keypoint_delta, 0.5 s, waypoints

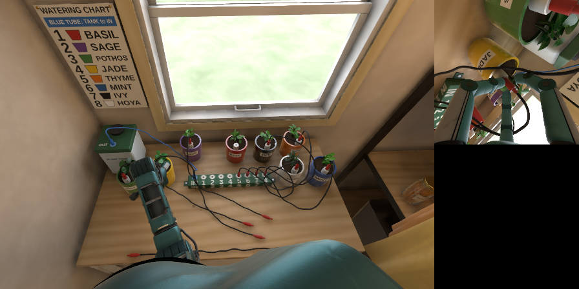R -240 726 447, -17 65 74, -15 -76 63, 26, tips 0 -12 148, 22 13 153, -22 13 153. Base. Head -40 52. Camera 874, 0 78 62, 100 0 0

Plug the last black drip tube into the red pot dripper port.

R506486471501505495500498502t500488505i498499500m503499499 B500500500 E500500
